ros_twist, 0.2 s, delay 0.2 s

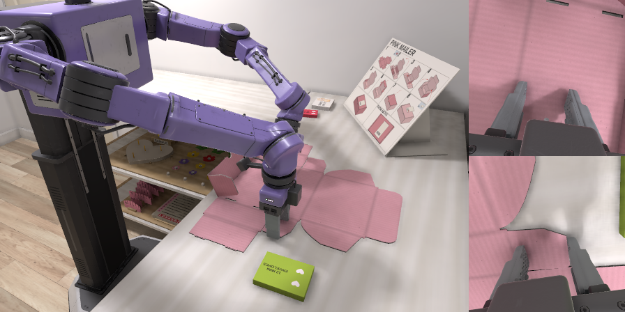R 615 -165 817, 1 7 -100, -13 -99 -7, 51. L 566 21 820, -6 -46 -88, -99 13 0, 50. Base. Camera 736 -750 1336, -31 81 -50, 94 34 -3

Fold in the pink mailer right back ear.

right_twist: {linear: {x: 0.004, y: 0.046, z: 0.080}, angular: {x: 0.00, y: 0.00, z: 0.00}}
right_gripper: {position: 0.050}
left_twist: {linear: {x: 0.000, y: 0.000, z: 0.000}, angular: {x: 0.00, y: 0.00, z: 0.00}}
left_gripper: {position: 0.050}
cmd_vel: {linear: {x: 0.000, y: 0.000}, angular: {z: 0.00}}
